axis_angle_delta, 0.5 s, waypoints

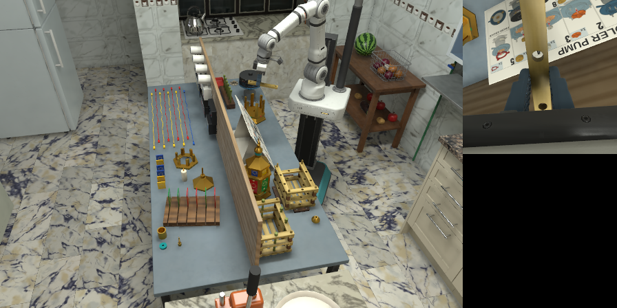R 452 -232 443, 4 -13 -99, 97 26 0, 21. Base. Camera 2085 296 1369, -71 -30 -64, -39 92 0

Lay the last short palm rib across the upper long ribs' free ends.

position: -0.1 0.0 0.1; rotation: -0.86 0.47 0.21 0.1; gripper: 1.3
base: 5.6 0.0 -3.2
